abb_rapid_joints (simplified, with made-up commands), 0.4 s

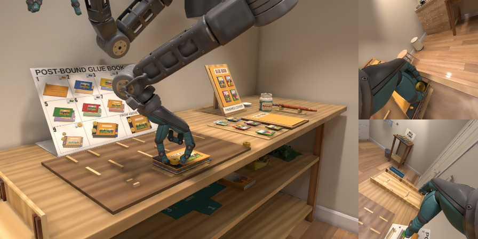R joints 33 23 -14 126 23 -114 26, 506 -215 432, 0 0 -100, 100 0 0, 96, tips 15 -12 123, 21 106 124, 4 106 125, -13 107 122. L joints 64 14 -109 74 88 -92 -153, 382 106 55, 0 0 -100, 79 -61 0, 31, tips 16 -24 124, 24 -70 125, 7 -71 126, -10 -42 58. Torso joints 593. Base. Camera 883 596 333, -71 -67 -24, -69 73 0
T_ROB_R: MoveAbsJ [33.3,22.6,-14.0,125.6,23.0,-114.2,26.3], v10, fine, tool0;
T_ROB_R: g_MoveTo 96.0;
T_ROB_R: Set_thumb [14.9,-12.0,123.1];
T_ROB_R: Set_index [21.1,105.6,124.2];
T_ROB_R: Set_middle [3.9,106.3,125.3];
T_ROB_R: Set_ring [-12.6,106.7,121.6];
T_ROB_L: MoveAbsJ [63.7,14.5,-109.1,74.0,88.1,-92.3,-153.0], v10, fine, tool0;
T_ROB_L: g_MoveTo 31.4;
T_ROB_L: Set_thumb [16.4,-23.9,124.1];
T_ROB_L: Set_index [24.3,-69.8,125.4];
T_ROB_L: Set_middle [6.5,-70.9,125.6];
T_ROB_L: Set_ring [-10.0,-42.3,57.7];
Set_torso [593.2];
Set_base [0.0,0.0,0.0];

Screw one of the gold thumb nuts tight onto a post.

T_ROB_R: MoveAbsJ [33.2,22.6,-14.0,125.6,23.0,-114.2,26.3], v10, fine, tool0;
T_ROB_L: MoveAbsJ [58.0,26.1,-97.6,75.1,101.2,-78.6,-120.8], v150, fine, tool0;
T_ROB_L: g_MoveTo 33.8;
T_ROB_L: Set_thumb [15.5,-22.5,124.1];
T_ROB_L: Set_index [23.4,-70.8,125.4];
T_ROB_L: Set_middle [6.5,-72.0,125.7];
T_ROB_L: Set_ring [-9.9,-40.4,66.0];
